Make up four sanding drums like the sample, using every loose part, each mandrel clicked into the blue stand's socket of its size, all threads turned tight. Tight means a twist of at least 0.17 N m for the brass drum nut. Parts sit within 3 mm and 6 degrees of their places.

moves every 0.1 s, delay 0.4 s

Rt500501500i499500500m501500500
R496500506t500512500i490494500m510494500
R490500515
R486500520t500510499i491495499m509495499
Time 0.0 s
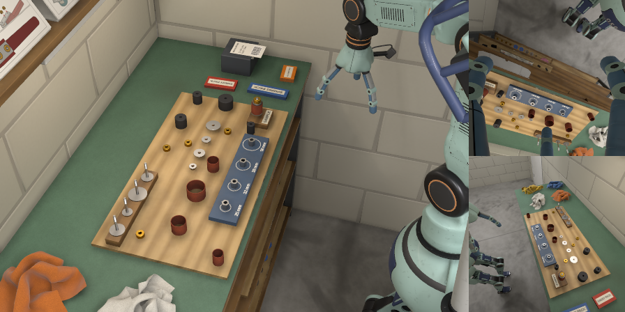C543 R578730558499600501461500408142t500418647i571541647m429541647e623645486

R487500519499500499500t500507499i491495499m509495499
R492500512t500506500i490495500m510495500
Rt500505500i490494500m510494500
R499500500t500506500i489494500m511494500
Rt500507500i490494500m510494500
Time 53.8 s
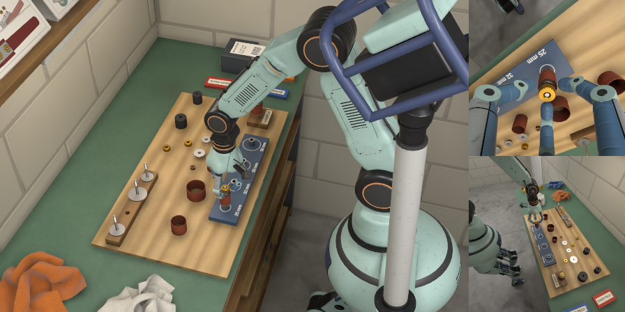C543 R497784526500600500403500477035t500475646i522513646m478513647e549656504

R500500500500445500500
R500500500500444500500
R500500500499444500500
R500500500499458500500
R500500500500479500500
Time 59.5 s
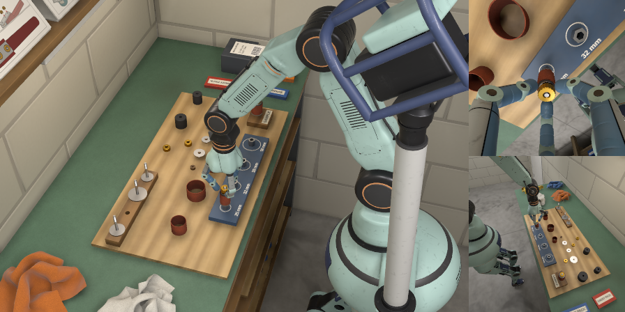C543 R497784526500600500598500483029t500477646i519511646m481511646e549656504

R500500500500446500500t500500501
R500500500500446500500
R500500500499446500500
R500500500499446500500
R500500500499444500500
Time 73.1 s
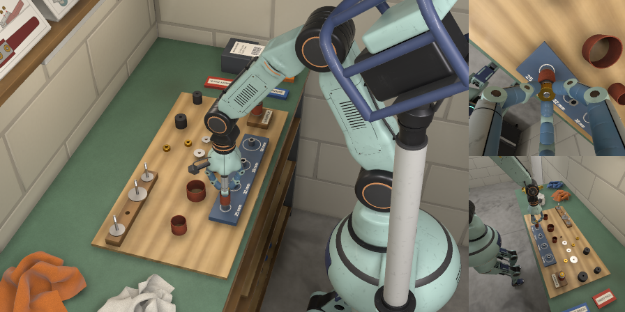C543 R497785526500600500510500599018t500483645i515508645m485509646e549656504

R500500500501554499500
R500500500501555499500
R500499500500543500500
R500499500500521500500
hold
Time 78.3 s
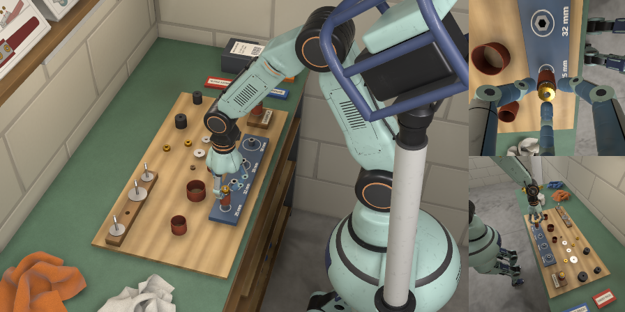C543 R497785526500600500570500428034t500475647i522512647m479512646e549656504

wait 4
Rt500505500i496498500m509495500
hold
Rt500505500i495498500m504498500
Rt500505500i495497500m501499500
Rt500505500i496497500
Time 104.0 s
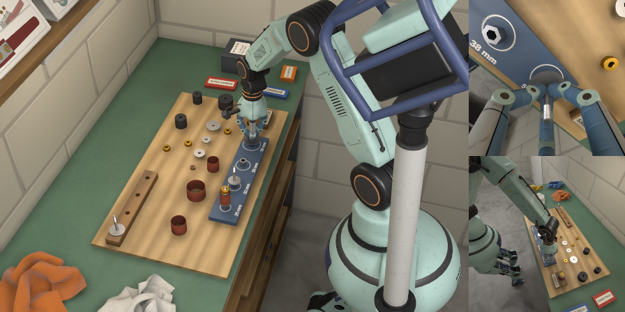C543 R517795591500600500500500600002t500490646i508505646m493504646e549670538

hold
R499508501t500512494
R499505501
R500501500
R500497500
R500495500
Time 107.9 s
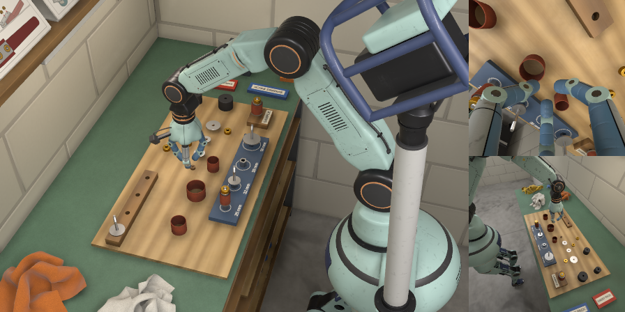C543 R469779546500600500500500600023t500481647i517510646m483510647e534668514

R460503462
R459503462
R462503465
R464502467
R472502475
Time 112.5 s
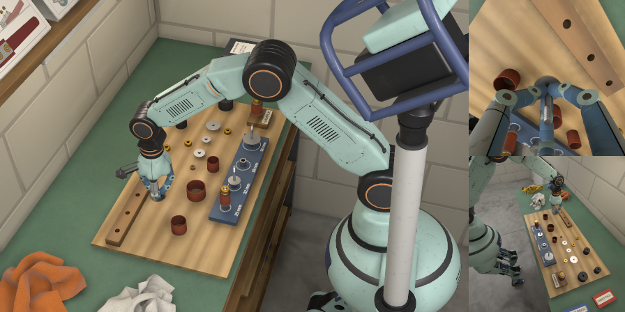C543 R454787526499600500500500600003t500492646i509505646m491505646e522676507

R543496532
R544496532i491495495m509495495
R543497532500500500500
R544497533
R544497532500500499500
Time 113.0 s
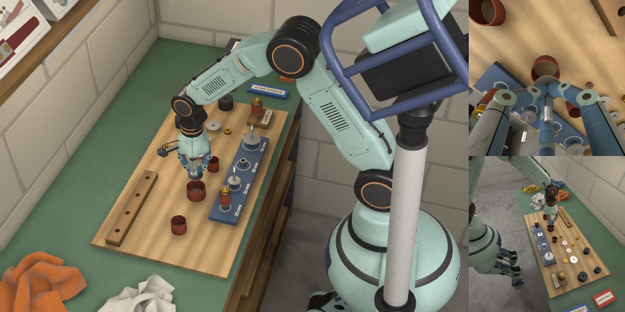C543 R479785544499600500500500600003t500492646i509505646m491505646e536666513

R541497530
R537497528
R530498522
R519498514
R510499507
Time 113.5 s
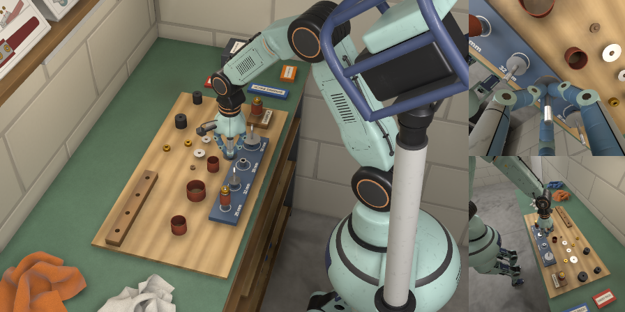C543 R503783562499600500500500600003t500492646i509505646m491505646e548661519

hold
hold
hold
R493504496
R488508493
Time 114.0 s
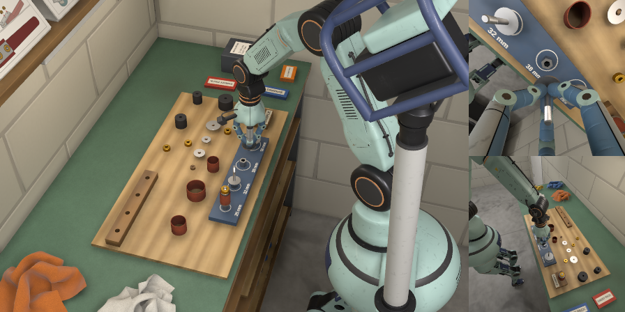C543 R514782570500600500500500600003t500492646i509505646m491505646e553659522

R489511494
R494513496
R497511498
R499507500
R500506500
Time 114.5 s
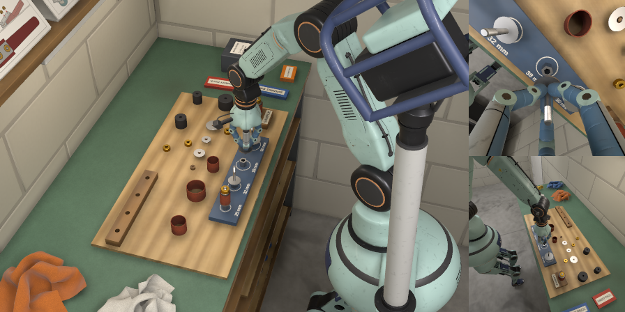C543 R511785569500600500500500600003t500492646i509505646m491505646e551660522

R500506500
R500507500
R500506500
R500504500
hold
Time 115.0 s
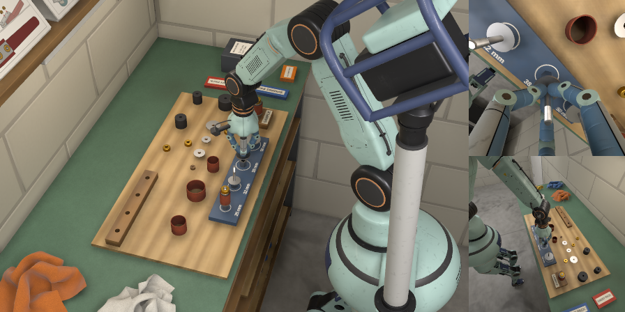C543 R510790568500600500500500600003t500492646i509505646m491505646e548662524

hold
hold
R500503500
R500507500
R500508500
R500508500
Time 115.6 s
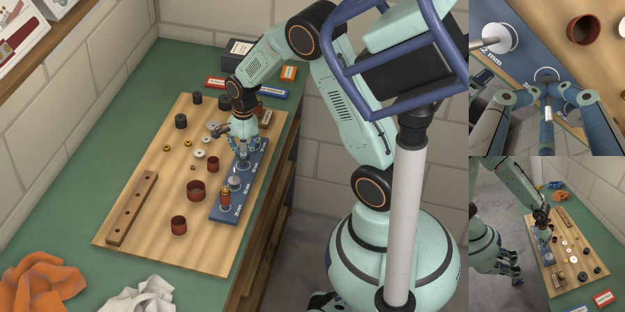C543 R510792568500600500500500600003t500492646i509505646m491505646e547664525

R499507500
R500509500
R500510500t500507496m510494494
R500510500t500508496i489494494m511494494
Rt500510495i487493492m513493492
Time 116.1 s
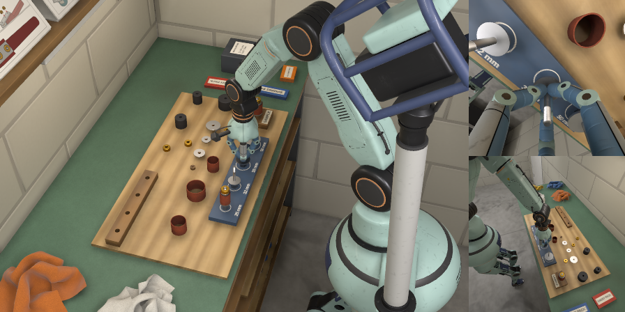C543 R510795568500600500500500600003t500492646i508505646m491505646e546665526

Rt500512494i485491490m516492490
R499506500i484491490m516491490
R500502501t500512494
R500498501
R500495500
hold
Ri485492490m515492491
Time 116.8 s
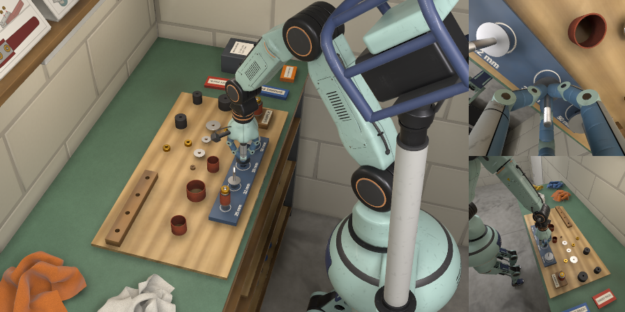C543 R510795568500600500500500600002t500492645i508504645m491505645e546665526

Rt500510494i486493491m514493492
Rt500509495i487493492m513494493
Rt500507497i491495495m509495495
Rt500502499i497498498m503498498
Rt500499500i501500500m499500500
Rt500497500i503502500m497502500
R500499500t500496499i504503499m496502499
Rt500493500i506504500m495504500
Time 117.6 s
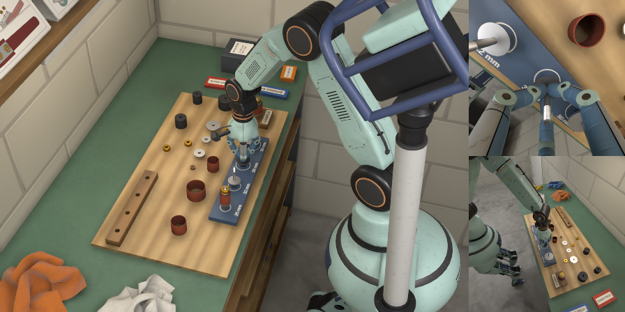C543 R510795568500600500500500600003t500491646i508505646m491505646e546665526

Rm497503500
hold
hold
R500500500
R500498500
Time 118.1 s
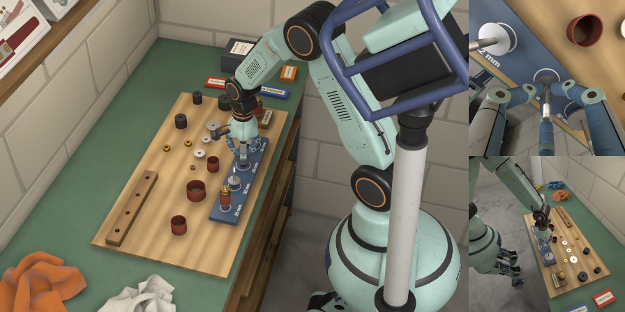C543 R510794568500600500500500600016t500484646i514508646m485508646e547664526

R500488500
R500476500499499500500
R500469500499495500500
R500470500500488500500
R500477500500471500500
R500486500500454500500
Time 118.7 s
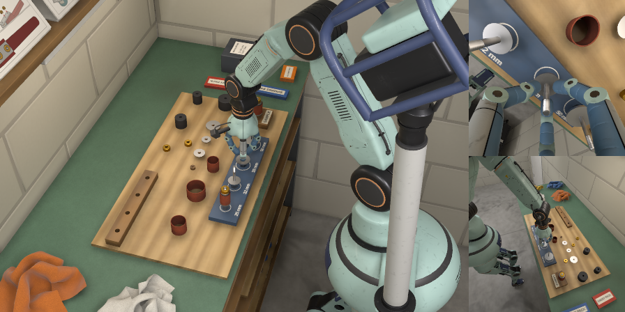C543 R510790568500600500500500600019t500482647i516509646m485509646e547663525

R499490501499445500500
R499491501499445500500
R500492500500449500500
R500492500500459500500
R500495500500476500500
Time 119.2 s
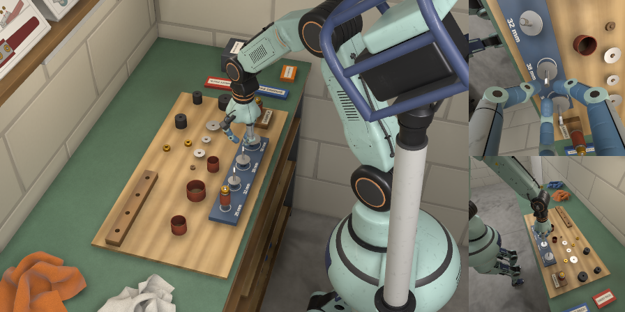C543 R510778568500600500449500586020t500482647i516509646m485509646e553658519

R500499500500492500500
hold
hold
hold
B500498500
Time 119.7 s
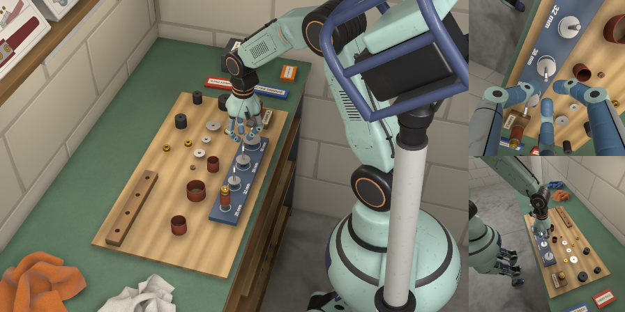C543 R510774568500600500405500532020t500482647i516509646m485509646e555657517

B500494500
B500489500
B500485500
B499482500
B499478500
B500474500
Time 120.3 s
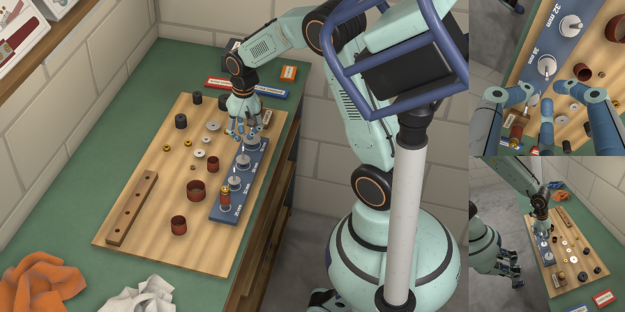C543 R510774569500600500405500532020t500482647i516509646m485509646e555657519

B500471500
B500469500
B500466500
B499464500
B499464500
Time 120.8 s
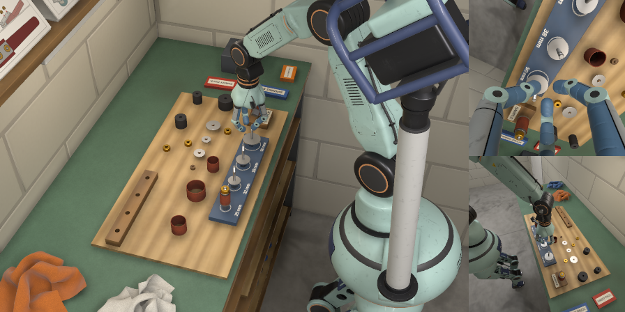C543 R514774580500600500405500532020t500482647i516509646m485509646e558657529

B499463499
B500463499
B500462500
B500463500
B499464500
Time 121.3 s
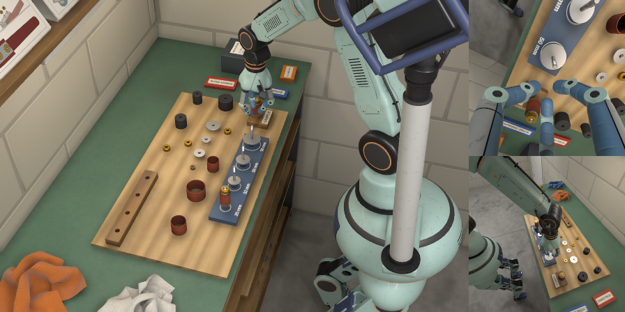C543 R520774599500600500405500532020t500482647i516509646m485509646e564657547

B499467500
B500469500
B500471500
B500474500
B500477500
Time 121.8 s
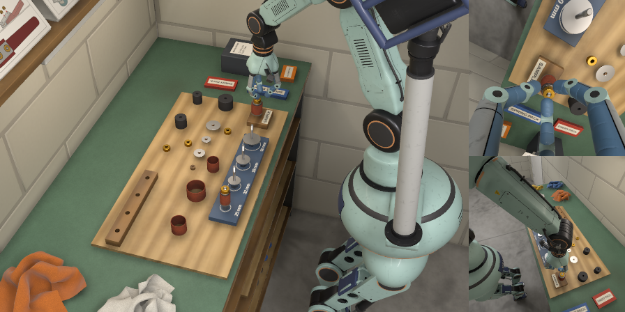C543 R526774618500600500405500532020t500482647i516509646m485509646e570657566

B500481500
B499485500
B499489500
B500493500
hold
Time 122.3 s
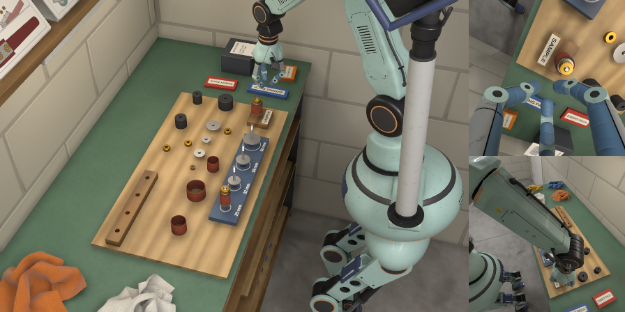C543 R530774632500600500405500532020t500482647i516509646m485509646e575657581

hold
hold
hold
hold
hold
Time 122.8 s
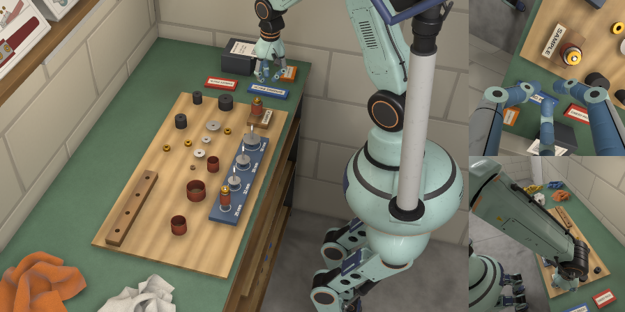C543 R531774636500600500405500532020t500482647i516509646m485509646e576657586

hold
R490502497t500494500i505503500m494503500
R478505494t500485500i513508500m487507500
R465508492t500486500
R456510490i508505500
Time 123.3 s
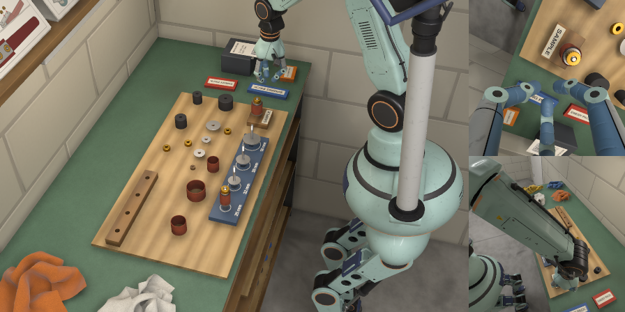C543 R531774636500600500405500532020t500482647i516509646m485509646e576657586

R453511489
R453511488
R452511488
R451511488
R452511488
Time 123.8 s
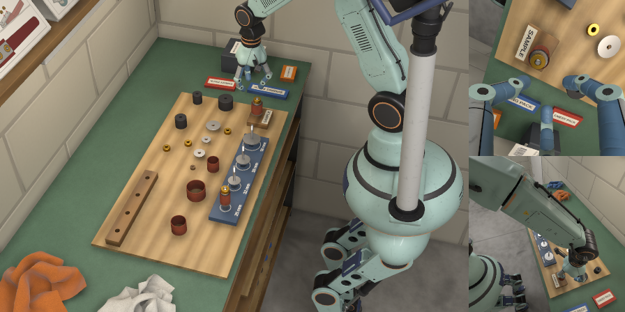C543 R515778632500600500405500532048t500467647i528516646m473516646e569661587

R452511488
R452511488
R453511489
R456510490
R460509490
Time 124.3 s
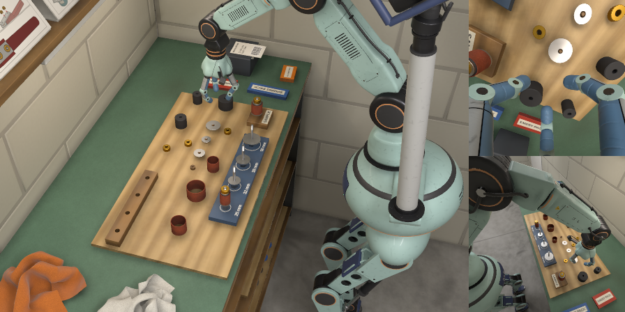C543 R489784625501600500405501532049t500467647i528517646m472516646e553673589

R470507493
R479505495
R489502498
R497501499
hold
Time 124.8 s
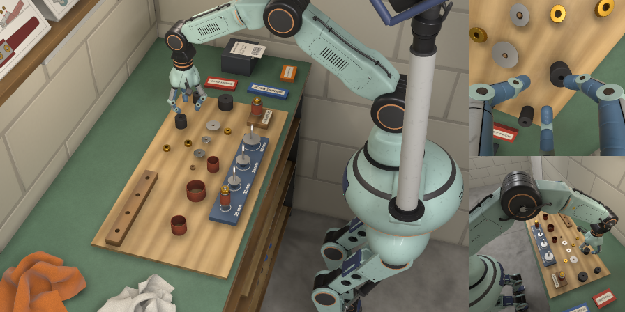C543 R465789619501600500405501532049t500467647i528517646m472516646e538689588

hold
R500509499
R500518498
R500520498
R500519499
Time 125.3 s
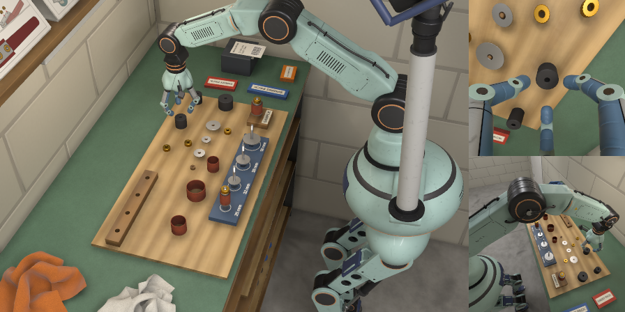C543 R461790618500600500405500532049t500467647i528517646m472516646e535694588

R500515500
R500509500
R500505500
hold
hold
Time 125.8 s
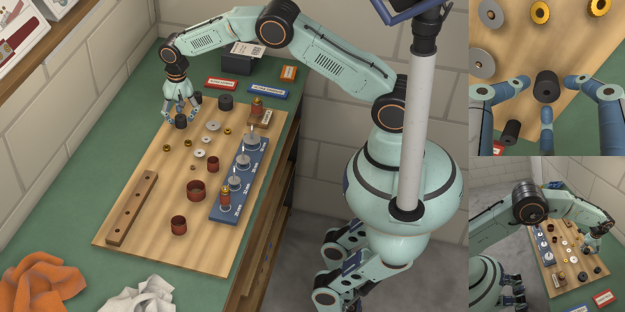C543 R461799618500600500405500532049t500467647i528517646m472516646e533697588

hold
Rt500505500i496498500m504498500
hold
Rt500505500i496497500
Rt500505500i496497500m504498500
Rt500501500i499499500m501499500
Rt500504498i495497498m505497498
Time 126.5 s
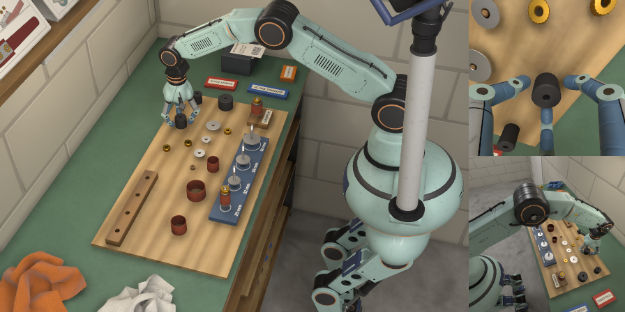C543 R461801618500600500405500532048t500468647i528516646m473516646e533699588

Rt500510496i488493495m512493495
Rt500509497i489494496m511494496
R503495498t500509497i489494495m511493495
R507486494t500510497i488493495m512493495
R514479487m513493495
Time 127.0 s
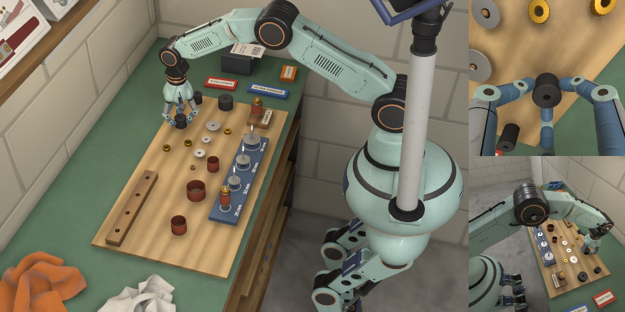C543 R461801618500600500405500532036t500474646i523513646m477513646e533699588

R523476478i487493494
R531476471t500510496m514492494
R533477469500500499500i486492494
R534479468t500511496
R534480467
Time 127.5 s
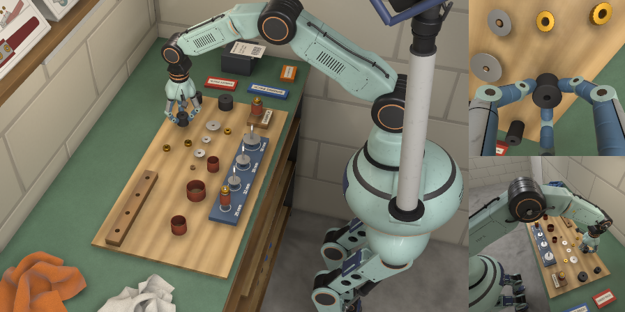C543 R464796615499600500405499532032t500476646i521512646m479513646e536692586

R535481467
R535481467t500510496i487493495m512492495
R534481468t500509496i488494495
R534481468m511493495
R533481468t500508496i489494495
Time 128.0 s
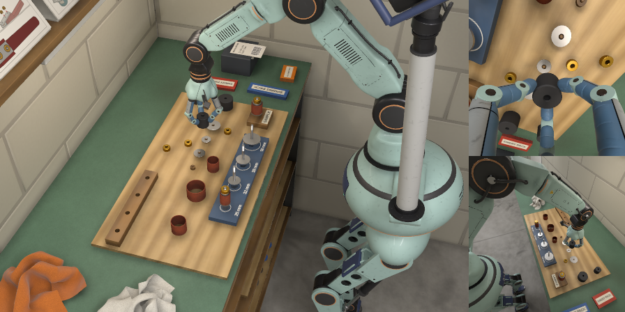C543 R482784598499600500405499532032t500477646i521512646m479513646e550671576

R531482470t500508497
R526486476
R518490483t500510496i486493494m514492494
R510494490t500511496
R504498496
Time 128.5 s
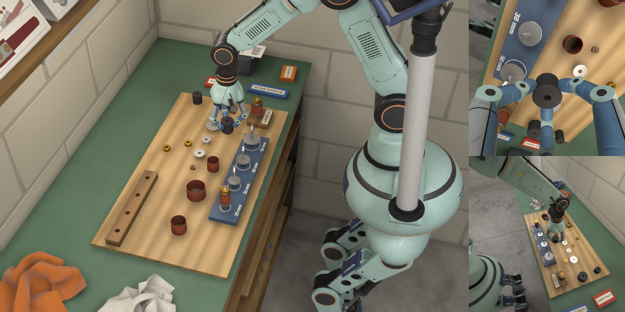C543 R500773580499600500405499532032t500476646i521512646m479512646e567657567

Ri487493494
hold
hold
R500504492t500509496i488493495m513493494
R501509485
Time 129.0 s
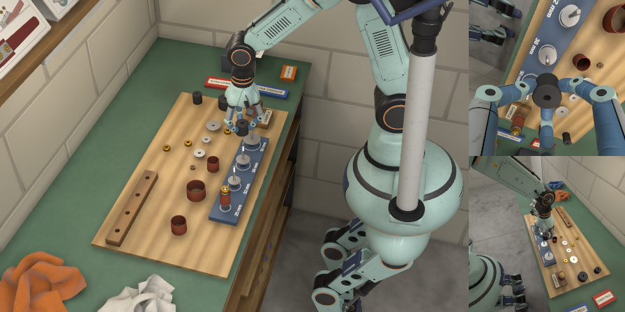C543 R509769572500600500405500532032t500476646i521512646m479512646e577652564

R501513487
R501514493
R500513498
R500511500t500510496i486493494m514492494
R501515500
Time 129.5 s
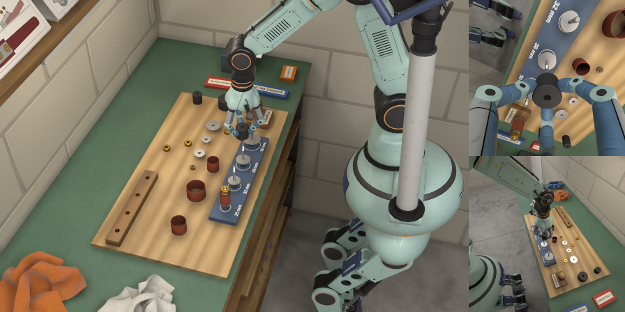C543 R509771569500600500405500532032t500476646i521512646m479512646e576652563

R500519500
R500523500
R500524500
R499521500
R499516500
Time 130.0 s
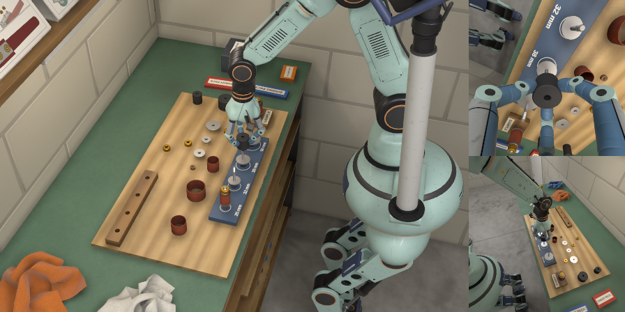C543 R510778567500600500405500532032t500476646i521512646m479512646e571654563

R500509500
hold
hold
Rt500508497i490495496m511495496
Rt500503499i497498499m504498499
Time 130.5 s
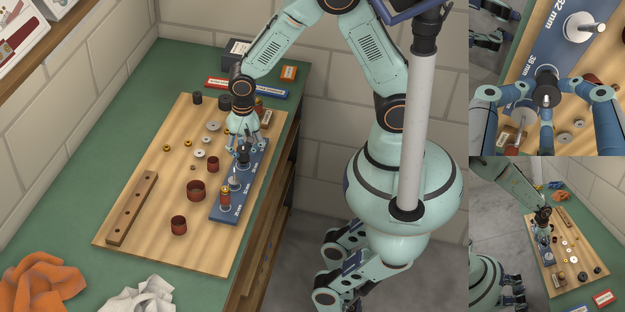C543 R510790567500600500405500532032t500476646i521512646m478512646e563659564

Rt500499500i501500500m499500500
Rt500497500i503502500m497501500
Rt500495500i504503500m496502500
Rt500491500i508505500m492505500
Rm494504500
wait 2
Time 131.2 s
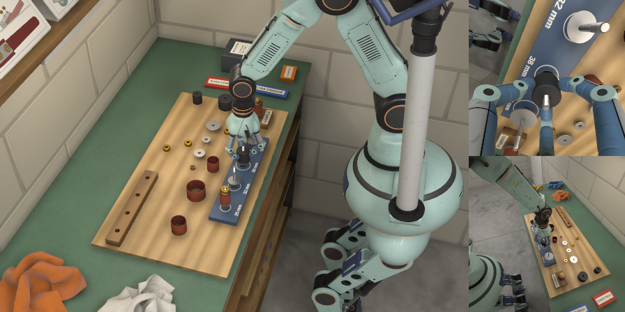C543 R510790567500600500405500532036t500474646i523513646m477513646e563659564

hold
R500499500
R500489500
R499479499
R494472492
R487472483
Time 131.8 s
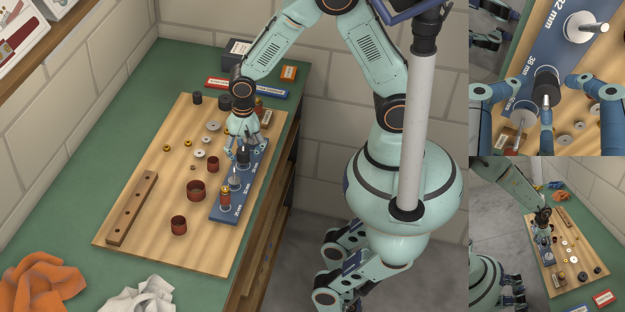C543 R510790567500600500405500532054t500465646i530517646m470517646e563659564

R477481472
R471493463
R468501460500500500500
R468504459
R469506460
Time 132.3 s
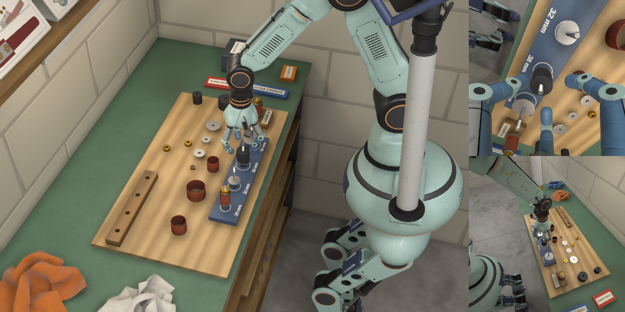C543 R507779564500600500405500532054t500465646i530518646m470517646e569655562

R469507459
R468507459
R468507459
R469508460
R469510460500500501500
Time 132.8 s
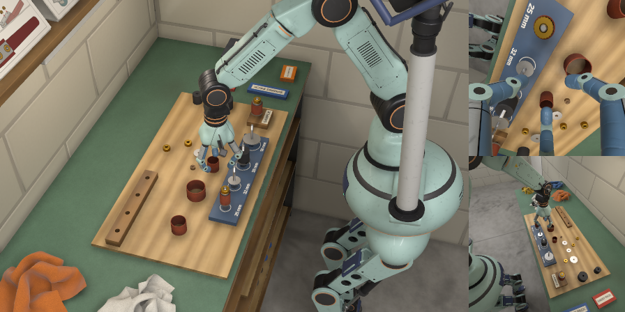C543 R490779542501600500405500532054t500465646i530518646m470517646e557662554

R471513463
R475516468
R483516478
R491515488
R496509496
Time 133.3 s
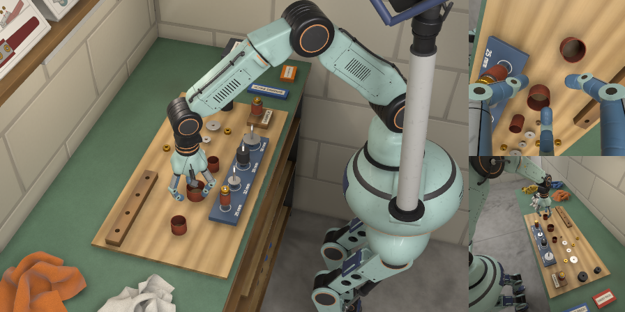C543 R473783520501600501405500532054t500465646i530518646m470517646e544676542

hold
R500500500
hold
R500501500
R501509500
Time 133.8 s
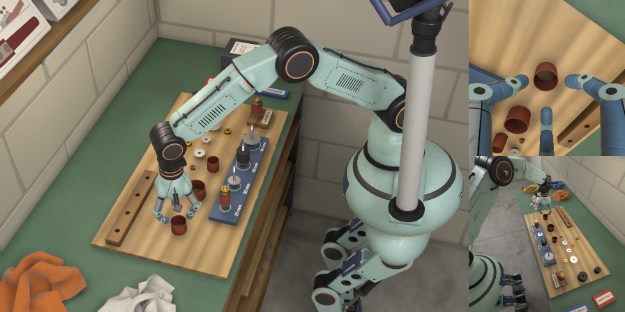C543 R465790509500600500405500532054t500465646i530518646m470517646e536686536

R502518500
R502520500
R501518500
R500513500
R500509501
R500505501
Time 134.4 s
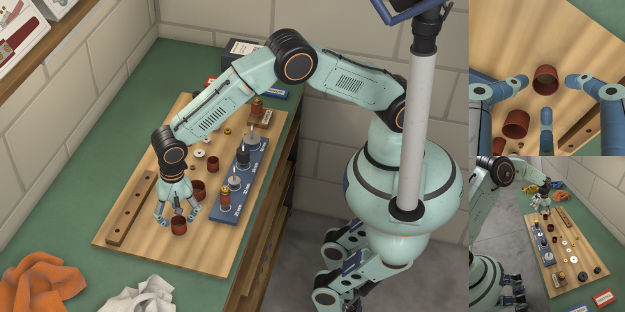C543 R465794509500600500405500532054t500465646i530518646m470517646e536688536

hold
hold
Rt500504500i496498500m504498500
hold
Rt500504500m504498500
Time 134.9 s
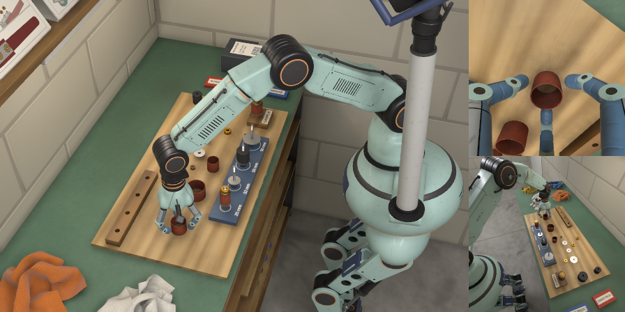C543 R466801509500600500405500532054t500465646i530518646m470517646e534691535

Rt500504500i497498500m504498500
Rt500504500i497498500m504498500
Rt500504500i497498500
Ri497498499m504498499
Rt500507497i491495496m510494496
Rt500512495i484491493m516490492
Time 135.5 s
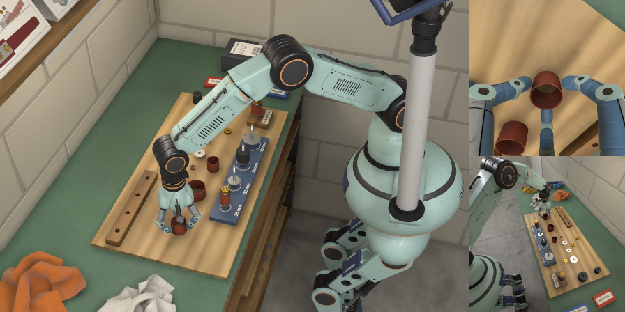C543 R466801509500600500405500532044t500470646i526515646m474515646e534691535

Rt500513495i484491493m516490492
R501498500
R503490503
R505480508
R512475519
